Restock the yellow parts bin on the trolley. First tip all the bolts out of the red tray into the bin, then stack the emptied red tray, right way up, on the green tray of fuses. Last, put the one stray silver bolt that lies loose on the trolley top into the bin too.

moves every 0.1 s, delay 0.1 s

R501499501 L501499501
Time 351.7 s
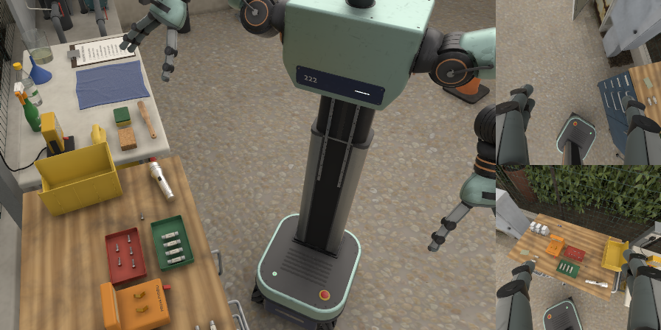C548 R442627446450576458432496573126t500425646i512574647m488574647e460587550 L605672355495590456400492494126t500575645i512426647m488426647e676595413

R501501501 L501501501
R501505502e498508500 L500505501e500506500
R500512502e499515500 L500511502e499511501
R500518502e501519500 L500517502e499518501
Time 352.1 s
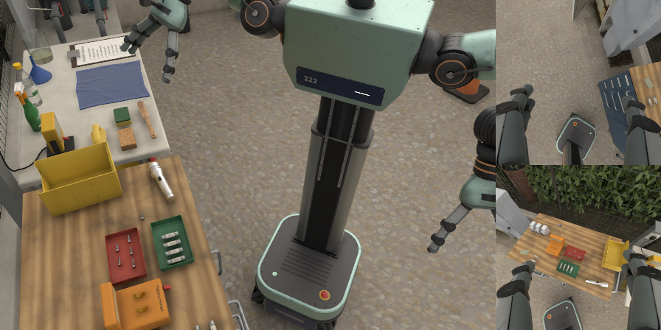C548 R442628446450576458432496573126t500425646i512574647m488574647e460588550 L605673355495590456400492495126t500575645i512426647m488426647e677596413

R500522501e497524500 L500522501e500522499
R500526501e489532498 L501527501e501527497
R500524501e492528499 L501524501e501524498
R500520501e499522500 L500520501e500521500
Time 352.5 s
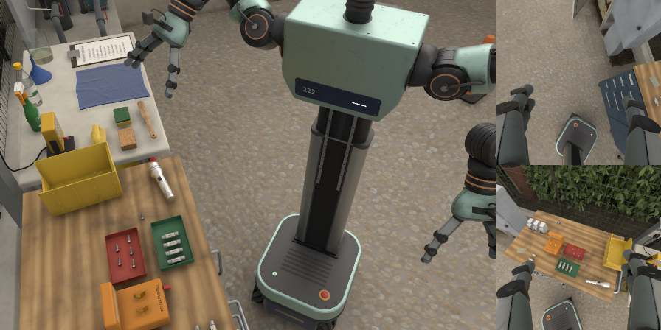C548 R442639446450576458432496573126t500425646i512574647m488574647e458599549 L605684355495590456400492495126t500575645i512426647m488426647e677606412

R501520502e501520501 L500519501e500520500
R502520502e500521500 L501519502e500521500
R501519502e501520500 L501519502e500520500
R500518502e501519500 L501519501e500519500
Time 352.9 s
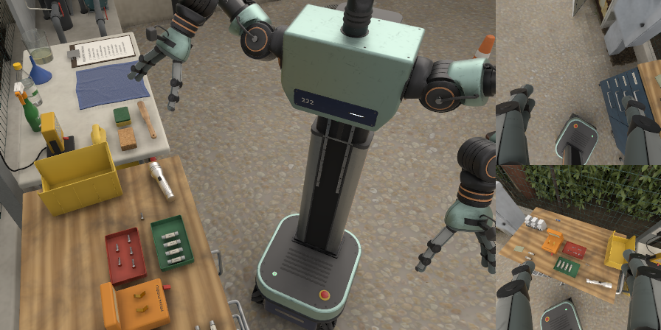C548 R442648446450576458432496573126t500425646i512574647m488574647e457608549 L605693355495590456400492495126t500575645i512426647m488426647e677615412

R500520501e500521500 L500520500e500520500
R501520501e501521500 L500520501e500521500
R501520501e500521500 L500520501e500521500
R500518502e501519500 L501518501e500520500
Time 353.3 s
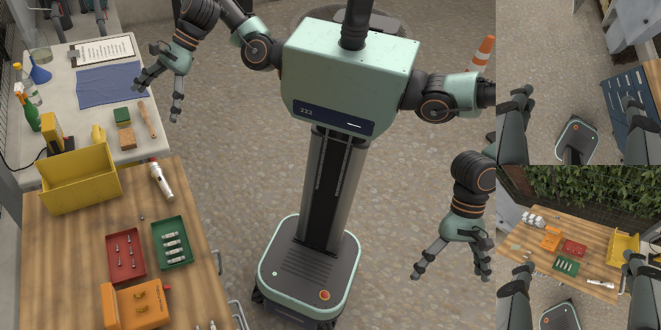C548 R442657446450576458432496573126t500425646i512574647m488574647e457617549 L605702355495590456400492495126t500575645i512426647m488426647e677624412

R500519502e500521500 L501519501e500520500
R501520502e500521500 L501519502e500521500
R501519501e502519500 L500519502e500520501
R500515501e509512502 L500514501e499516502
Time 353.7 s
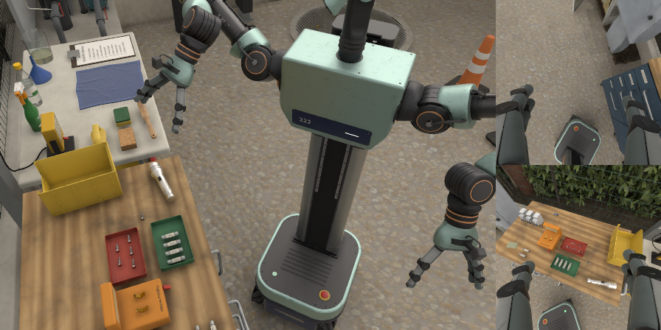C548 R442666446450576458432496573126t500425646i512574647m488574647e457626549 L605710355495590456400492494126t500575645i512426647m488426647e677633412

R501510501e511506502 L501509501e499511503
Re507501501 L501503501
R501499502
hold
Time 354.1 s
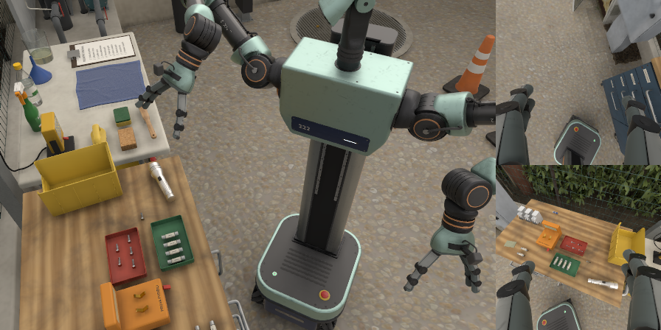C548 R442669446450576458432496573126t500425646i512574647m488574647e461629550 L605714355495590456400492494126t500575645i512426647m488426647e676637413

hold
hold
R492504491501495499500t500505500i500495500m500495500
R482508481503490497500
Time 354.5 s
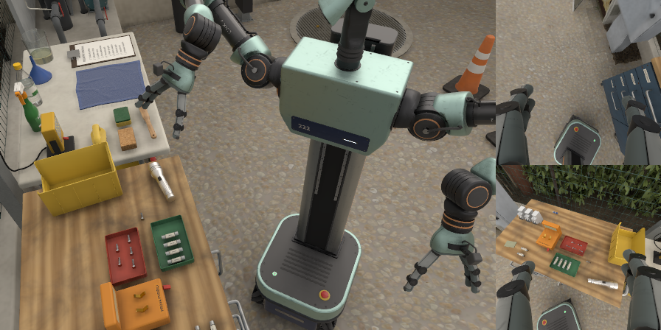C548 R442669446450576458431496573126t500425646i512574647m488574647e460629550 L605714355495590456400492494126t500575645i512426647m488426647e676637413

R474514473503486497500
R470519469502483499500t500501500
R470524468500482500500t500508503i500494502m500494502
R470527469499482501500t500501500i500499500m500499500
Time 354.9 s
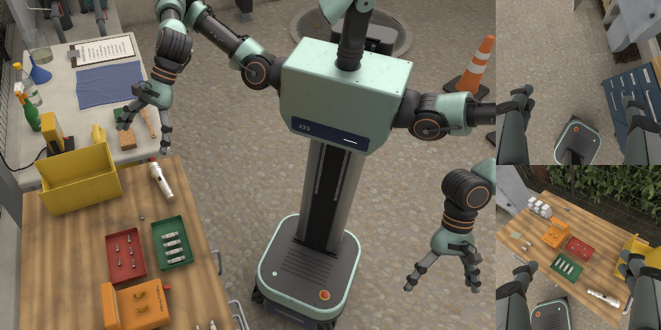C548 R431676434463579451417496556121t500430646i512568647m488568647e447640542 L605714355495590456400492495126t500575645i512426647m488426647e676637413

R471531470497481502500t500507502i500494502m500494502
R474534472496482502500t500498498i500501499m500501499e479553484
R477537475495483501500t500502500i500498500m500498500e484551485
R480536479495485501500t500496499i500504499m500504499e492541489
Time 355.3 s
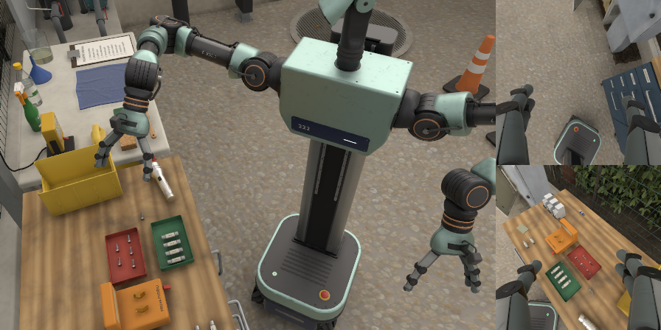C548 R419691420477577440405496532113t500435647i512565648m488565648e435661534 L605714355495590456400492495126t500575645i512426647m488426647e677638413

R485538481494485500500t500498499i500502499m500502499
R487538485494486500500t500498499e498520498
R488539489493486501500e501516500
R487544492491485501500
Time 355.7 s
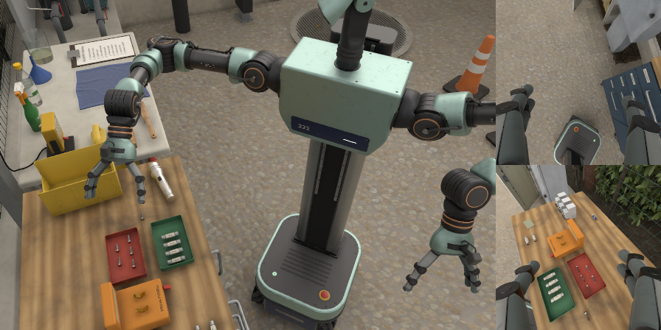C548 R412707412492571430401498510117t500432646i512567647m488567647e433676530 L605714355495590456400492495126t500575645i512426647m488426647e677638413

R488548492490485501500
R489551492491485502500
R491552491493485502500
R493549489495486503500
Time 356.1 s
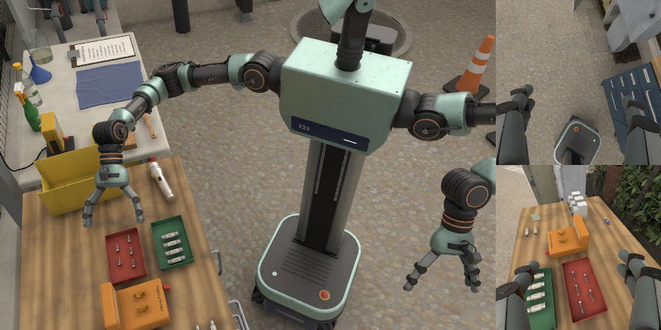C548 R407729408508561421401497488117t500432646i512567647m488567647e436698527 L605714355495590456400492495126t500575645i512426647m488426647e677638413

R496545487498486503500
R497534488501488502500
R498522491502491501500
R500511496502495500500
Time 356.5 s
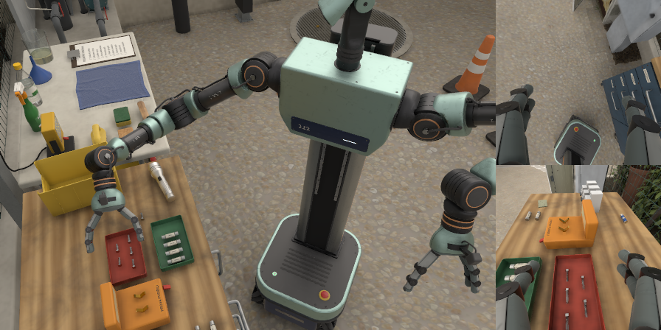C548 R405746403521560423405495470117t500432646i512567647m488567647e442719511 L605714355495590456400492494126t500575645i512426647m488426647e677638413

hold
hold
hold
hold
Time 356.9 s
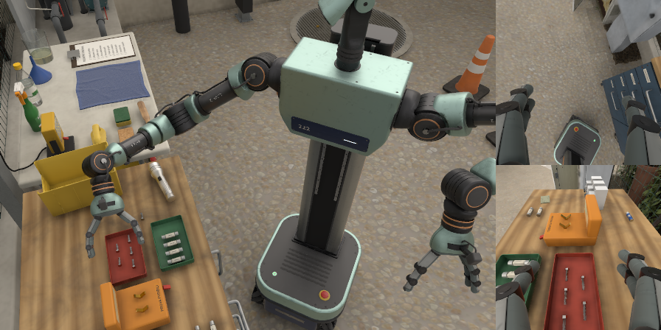C548 R405748402524561424406495467117t500432646i512567647m488567647e443721506 L605714355495590456400492494126t500575645i512426647m488426647e677638413

hold
R500498501
hold
R501498502
hold
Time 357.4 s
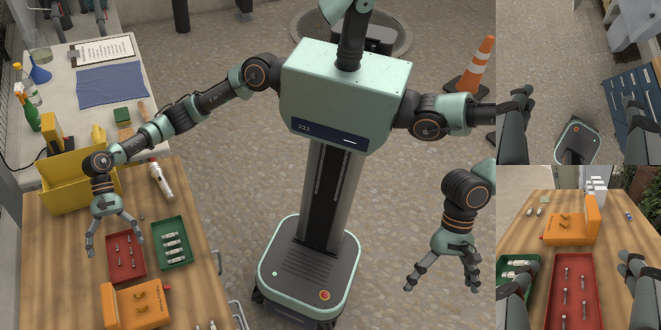C548 R405748402523561424406495467117t500432646i512567647m488567647e443720507 L605714355495590456400492494126t500575645i512426647m488426647e677638413

hold
R502507502
R503515504
R503523504
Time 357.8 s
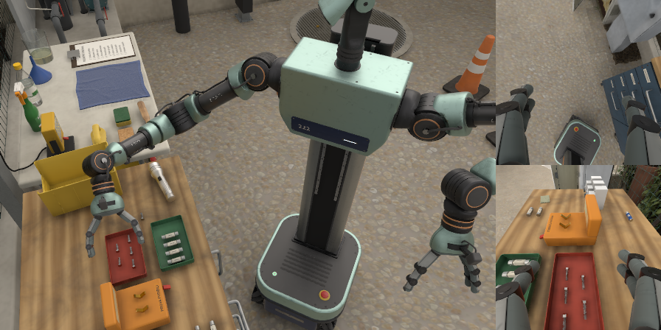C548 R405749402523561424406495467117t500432646i512567647m488567647e443721507 L605714355495590456400492495126t500575645i512426647m488426647e677638413

R503527503
R502527502500501500500
R501523502
R501518501
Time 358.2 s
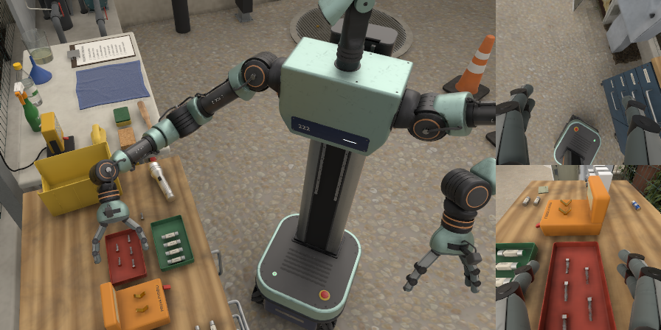C548 R406760403523561424406495467117t500432646i512567647m488567647e446724507 L605714355495590456400492494126t500575645i512426647m488426647e677638413

R501513501
R501506501
hold
R500499501
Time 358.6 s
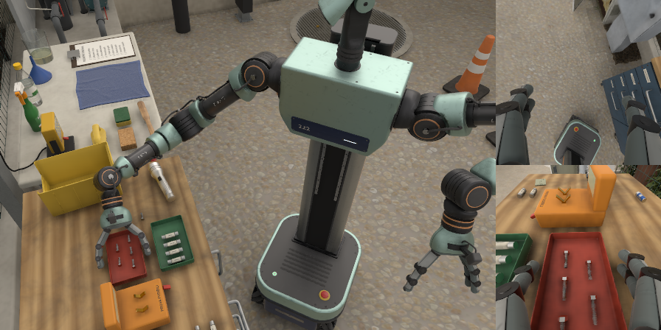C548 R406766404523561424405495468117t500432646i512567647m488567647e448726506 L605714355495590456400492494126t500575645i512426647m488426647e677638413

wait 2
R501501501
R501503501
R500504501
R500504501
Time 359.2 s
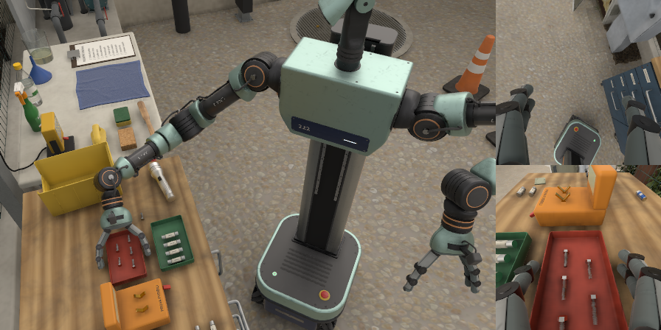C548 R406767404523561424405495468117t500432646i512567647m488567647e448727506 L605714355495590456400492494126t500575645i512426647m488426647e677638413

R501504501
R501506501
R501498501
R500498501
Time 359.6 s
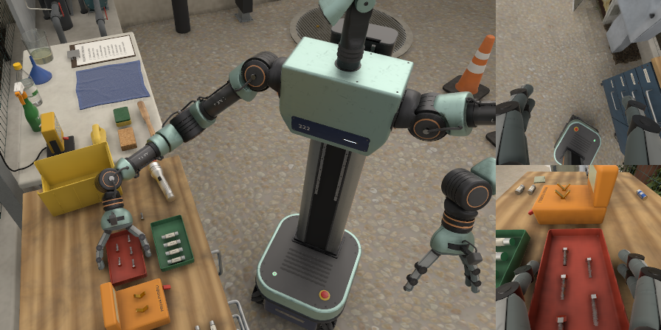C548 R406768404522560424406494468118t500432646i512567647m488567646e448727505 L605714355495590456400492495126t500575645i512426647m488426647e677638413

hold
hold
hold
hold
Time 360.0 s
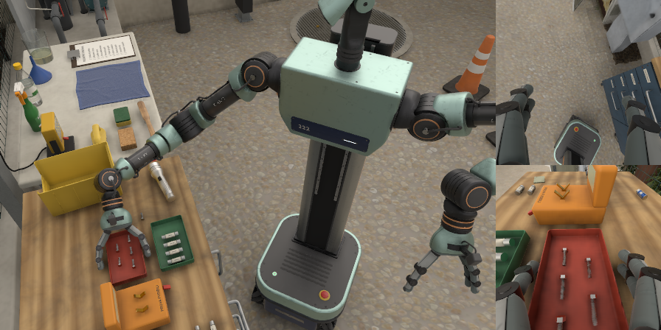C548 R406768404523561424405495468118t500432646i512567647m488567646e448727505 L605714355496590456400492494126t500575645i512426647m488426647e677638413

R501498501t500509500i500493500m500492500
Rt500513500i500488500m500488500
Ri500489500m500488500
Rt500502500i500489500m500488500
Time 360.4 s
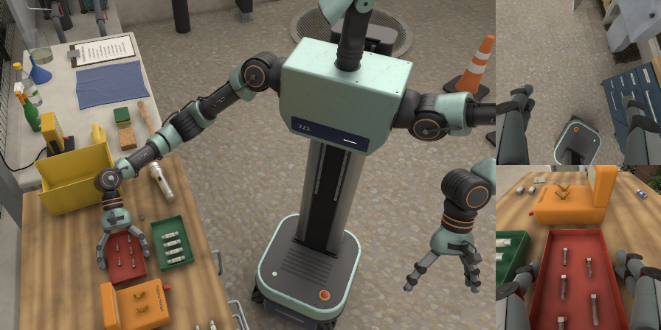C548 R406768404523561424405495468104t500439646i512561647m488561647e448727505 L605714355495590456400492495126t500575645i512426647m488426647e677638413

Rt500492500i500501500m500494501
Rt500500501i500498500m500497501
R501499501t500509502i500493501m500493501
Rt500519501i500485500m500486500
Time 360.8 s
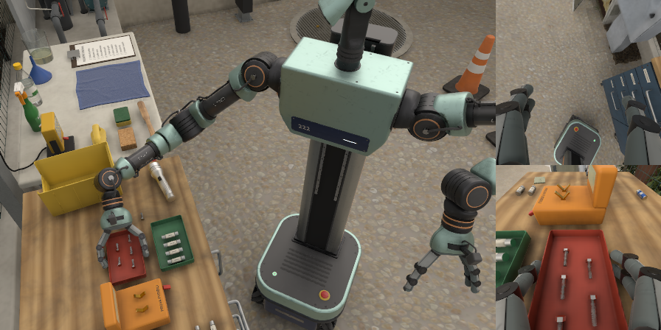C548 R406768404523561424405495468100t500438646i512555647m488555647e448727505 L605714355495590456400492494126t500575645i512426647m488426647e677638413

Rm500485500
Rt500516500i500486500m500484500
Rt500516500i500488500m500483500
R500500500500500500500i500493500
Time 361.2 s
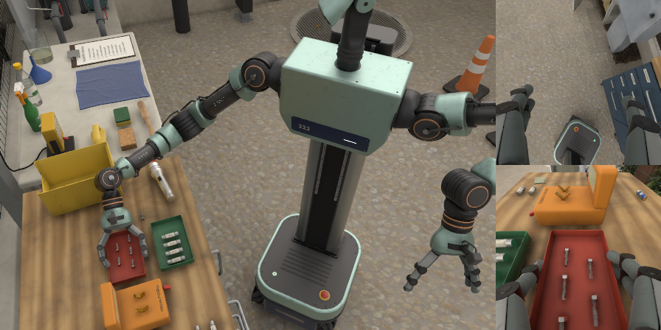C548 R406767404523561424405495468091t500443646i512548647m488554647e448727506 L605714355495590456400492494126t500575645i512426647m488426647e677638413

R500499501
R498492502501503501500
R496483503503507501500
R493474505503512499500
R491471508503514498500
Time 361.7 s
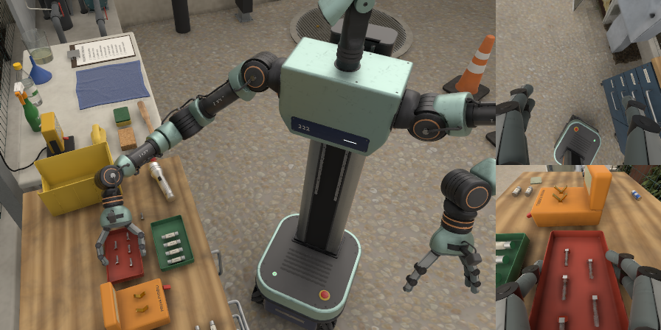C548 R405764404518562424404494472091t500443646i512548646m488554647e447726508 L605714355496590456400492494126t500575645i512426647m488426647e677638413

R488470509504516496500
R486472510504516494500
R485475510504516493500
R484475511505516494500
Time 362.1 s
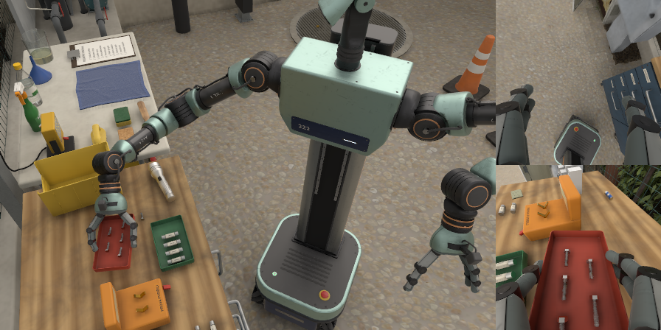C548 R400753408505566425400501494091t500443646i512548646m488554647e443719516 L605714355495590456400492494126t500575645i512426647m488426647e677638413

R486476511506516494500
R487476512506516495500
R489478512505516496500
R490479513505517496500
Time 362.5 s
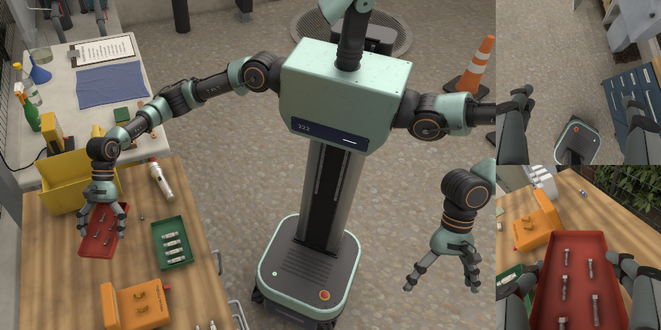C548 R393743412494572431402509518091t500443646i512548646m488554647e439711519 L605714355496590456400492494126t500575645i512426647m488426647e677638413

R492482512505515497500
R494486510504512498500
R496491507502507499500
R500496503501502500500
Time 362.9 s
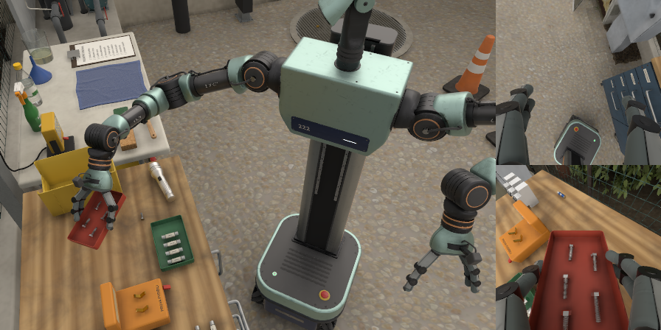C548 R389736417482577439409511540091t500443646i512548647m488554647e437705521 L605714355495590456400492494126t500575645i512426647m488426647e677638413

R501499501
hold
R500498502500501500500
R498493506501507500500
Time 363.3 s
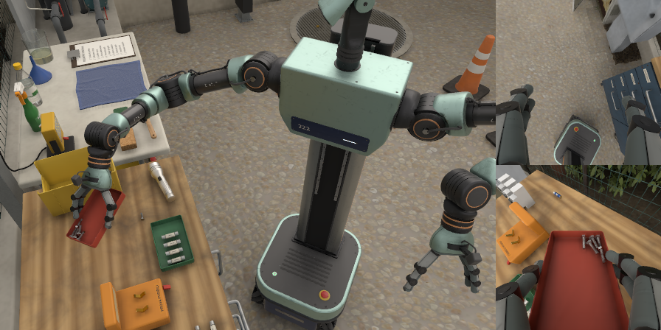C548 R388736417481578440410511542091t500443646i512548647m488554647e437705521 L605714355495590456400492494126t500575645i512426647m488426647e677638413

R495487512503513499500
R492484516504516499500
R491484518504518499500
R491486520504519499500
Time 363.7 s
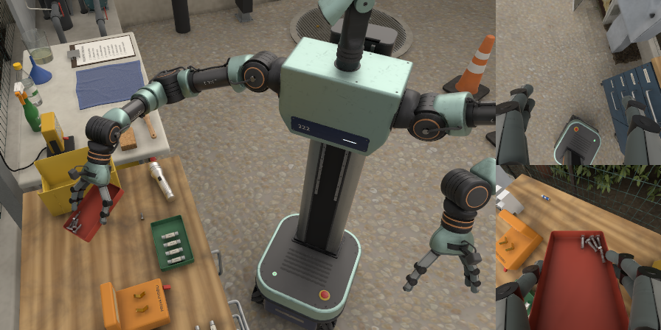C548 R386732421473580446417510556091t500443646i512548647m488554647e435700523 L605714355495590456400492494126t500575645i512426647m488426647e677638413

R490487521504520500500
R490489521503519500500
R490490521502519499500
R490491523502519499500
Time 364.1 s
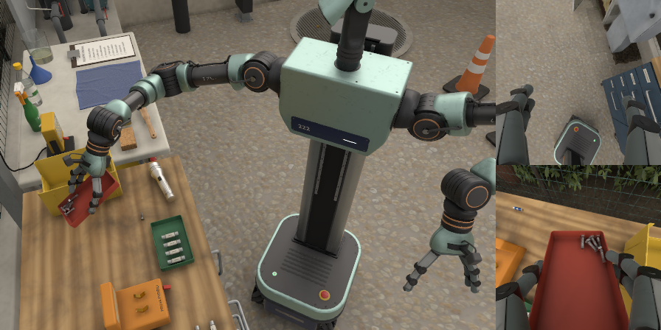C548 R381727430460583460437507577091t500443646i512548647m488554647e434695525 L605714355495590456400492494126t500575645i512426647m488426647e677638413

R490492524502520498500
R490494524501519497500
R490495523500519497500
R490496523500519496500
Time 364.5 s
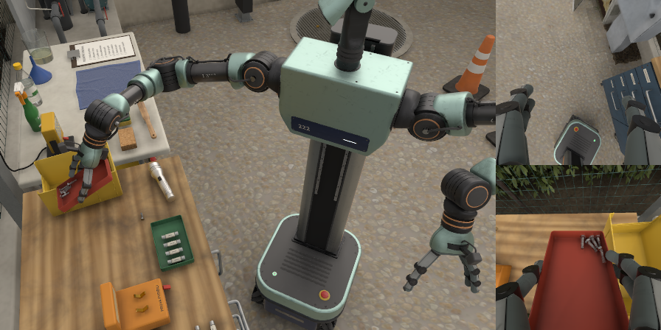C548 R376724440454585474462507592091t500443646i512548647m488554647e433691526 L605714355495590456400492494126t500575645i512426647m488426647e677638413

R491496523499519495500
R492497522498518493500
R493498521497517492500
R493498518496516492500
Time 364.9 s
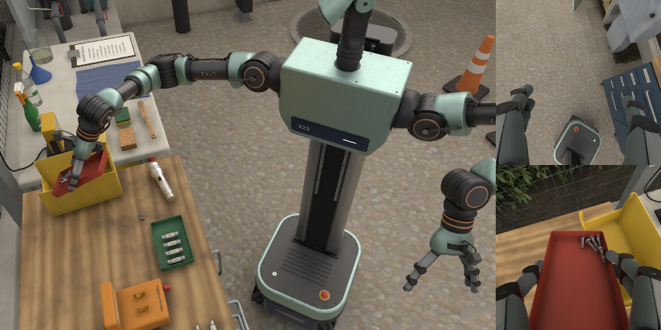C548 R371723449455588486489510599091t500443646i512548647m488554647e433689527 L605714355495590456400492494126t500575645i512426647m488426647e677638413

R493498517495517491500
R494498514494516490500
R494498513493515490500
R495498511492513490500
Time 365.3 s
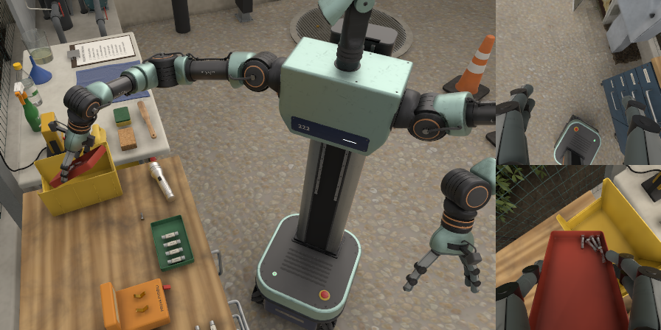C548 R368723456465593489515517597091t500443646i512548647m488554647e433688526 L605714355495590456400492495126t500575645i512426647m488426647e677638413

R495498510491513489500
R495498508490512489500
R494498508489511489500
R494499507489510489500
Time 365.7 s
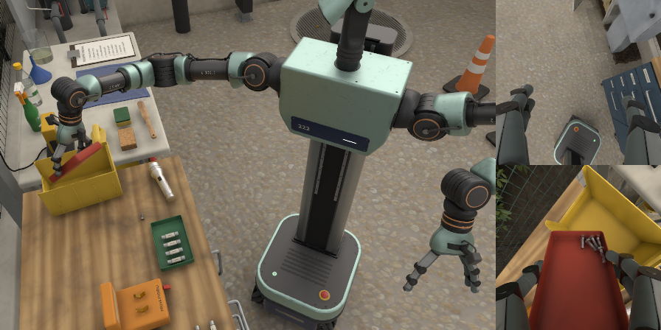C548 R365723460478596482537525589091t500443646i512548647m488554647e432687525 L605714355495590456400492494126t500575645i512426647m488426647e677638413

R494499507489510488500
R494500507488509488500
R495501508487508489500
R495502509486508489500
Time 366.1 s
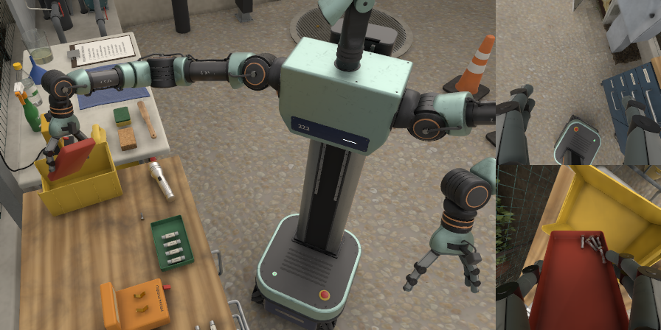C548 R362723462491594468555531578091t500443646i512548647m488554647e432687523 L605714355495590456400492495126t500575645i512426647m488426647e677638413

R495502509486508489500
R495503509485507490500
R495505509485507491500
R495505510485507491500
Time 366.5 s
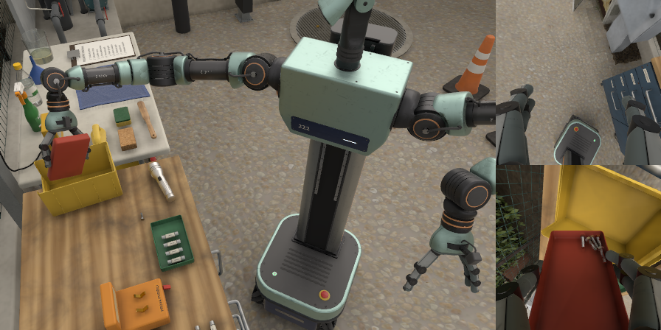C548 R360725465501586449568536564091t500443646i512548647m488554647e432686524 L605714355495590456400492494126t500575645i512426647m488426647e677638413

R496504510484507492500
R496504510484507493500
R495504511484507493500
R496504511483507494500
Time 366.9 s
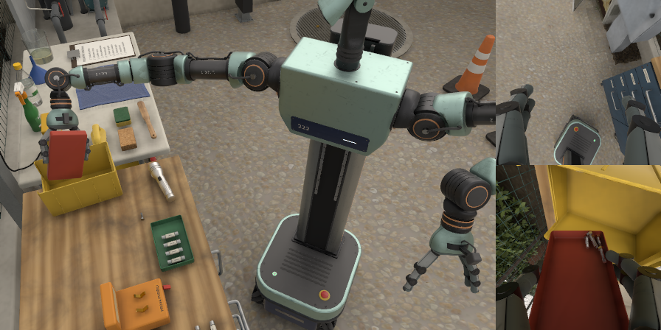C548 R357727468505572430579540547091t500443646i512548646m488554647e432687526 L605714355495590456400492495126t500575645i512426647m488426647e677638413

R497504510483508495500
R496503511483509495500
R497502510483508496500
R499503509483508496500
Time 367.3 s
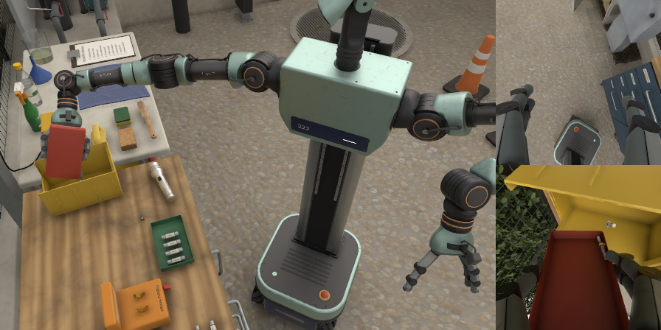C548 R355729472501552414587542526091t500443646i512548646m488554647e433690527 L605714355495590456400492495126t500575645i512426647m488426647e676638413

R500503508484508495500
R501502507486507495500
R501501505489505496500
R502501503494503498500
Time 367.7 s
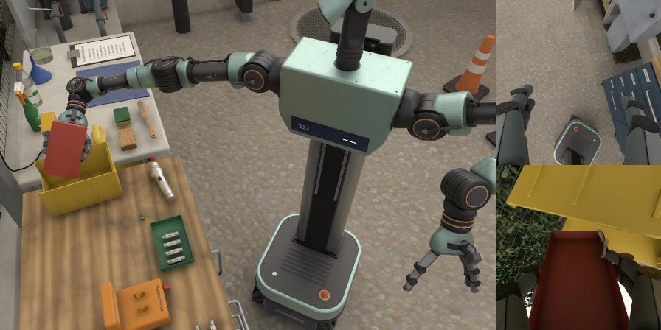C548 R354730476494531405592540507091t500443646i512548646m488554647e435694529 L605714355495590456400492495126t500575645i512426647m488426647e676637413

hold
R502498500
hold
hold
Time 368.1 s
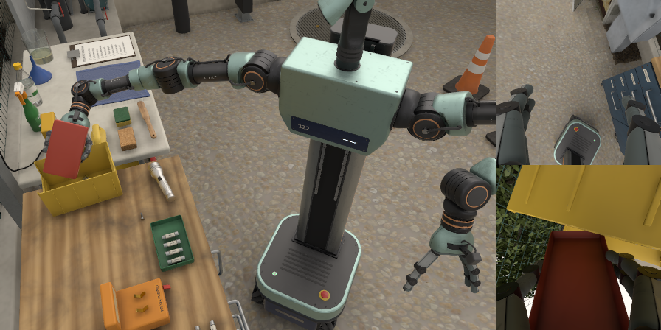C548 R354731476491526404592538502091t500443646i512548646m488554647e436695530 L605714355496590456400492495126t500575645i512426647m488426647e676637413

R501498501
hold
hold
R503493497501497505500
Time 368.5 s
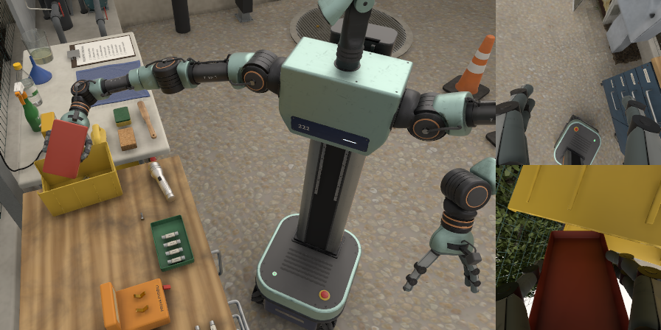C548 R354730476491526404592538502091t500443646i512548646m488554647e436695529 L605714355496590456400492494126t500575645i512426647m488426647e676637413

R503486493503493511500
R504481491504490515500
R504479490504489517500
R505479489504488518500
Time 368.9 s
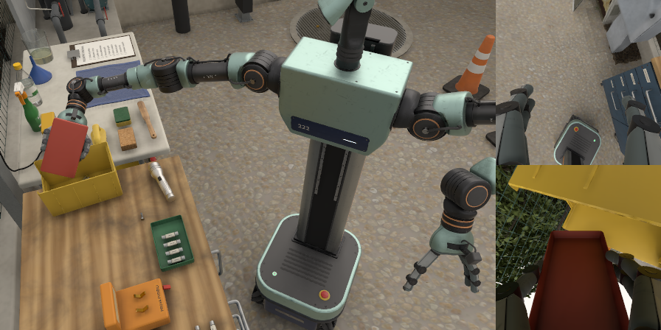C548 R354726474496528404586550511091t500443646i512548646m488554647e435693528 L605714355496590456400492494126t500575645i512426647m488426647e676637413

R507480489503488518500
R509484487502488518500
R511488486501487518500
R512491483500487517500
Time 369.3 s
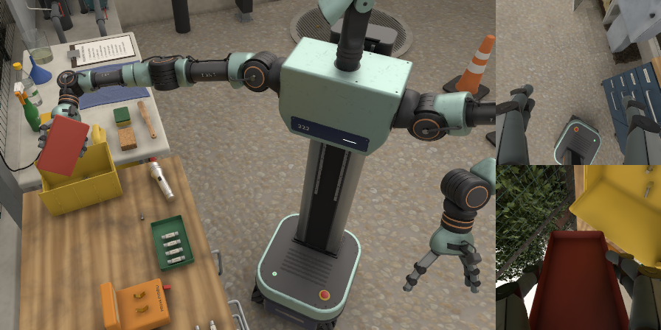C548 R357719469505533406567569528091t500443646i512548646m488554647e433690526 L605714355496590456400492494126t500575645i512426647m488426647e676637413

R513494481499486517500
R514497479499486517500
R515499478499486518500
R518501477499485519500
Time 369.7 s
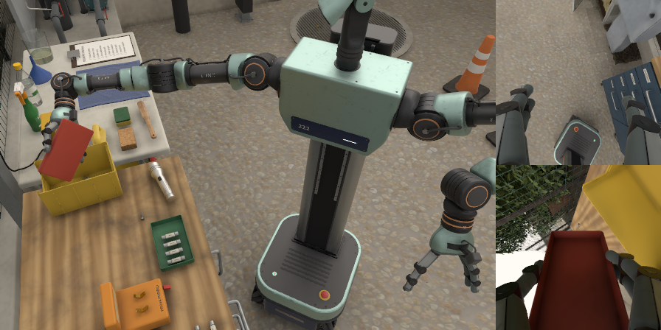C548 R362717460515535408540583538091t500443646i512548646m488554647e432691522 L605714355496590456400492495126t500575645i512426647m488426647e676637413

R519503477498485520500
R519505477498485520500
R519507478498485519500
R519507479498486519500
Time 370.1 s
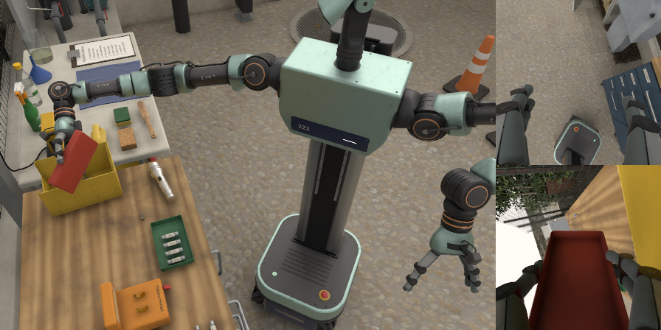C548 R369719450525539411505591542091t500443646i512548646m488554647e433694520 L605714355496590456400492494126t500575645i512426647m488426647e677638413

R520510480498486520500
R522512482498486521500
R524513482497486520500
R525514482496486520500
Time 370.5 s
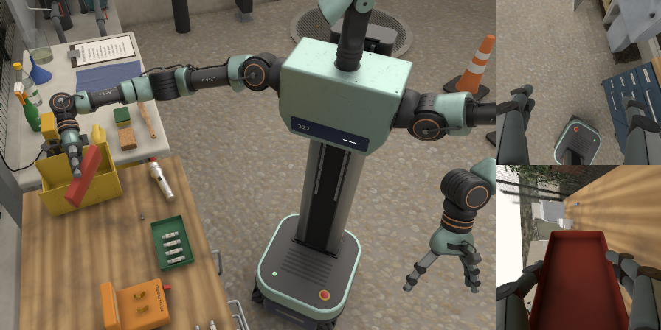C548 R378724441531545416469588536091t500443646i512548646m488554647e433697521 L605714355496590456400492494126t500575645i512426647m488426647e677638413

R525515482496487519500
R526515482496487519500
R527515483495487519500
R531517482494486520500
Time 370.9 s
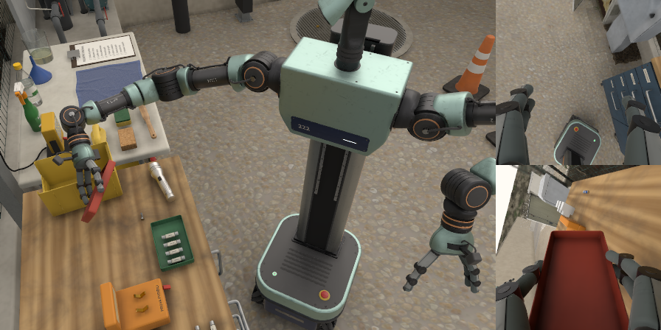C548 R388731433533550420439576522091t500443646i512548646m488554647e435699524 L605714355495590456400492494126t500575645i512426647m488426647e677638413

R534518481493486522500
R538519481493485524500
R539518483494486525500
R539517485494486526500
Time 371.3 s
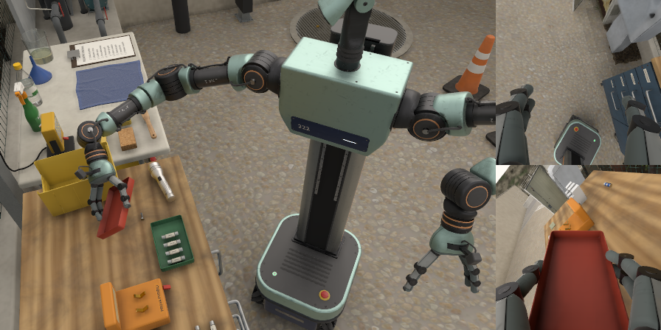C548 R402739425533553422415553500091t500443646i512548646m488554647e437701528 L605714355496590456400492494126t500575645i512426647m488426647e676638413

R538515488494486527500
R537514490494487526500
R536515491494487524500
R531512493494489519500
